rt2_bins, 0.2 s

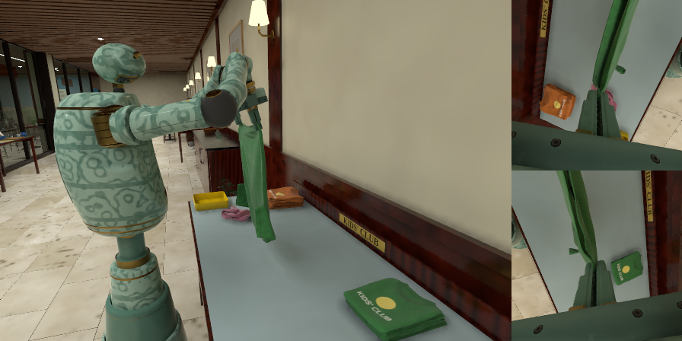R 477 -153 567, 30 4 -95, 95 -2 30, 3. L 482 154 566, 30 -4 -95, -96 -1 -30, 3. Base. Camera 165 -1160 659, 28 93 -23, 96 -29 -3

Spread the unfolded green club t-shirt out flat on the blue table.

0 112 126 126 126 133 126 255 114 127 126 129 133 128 242 128 128 128
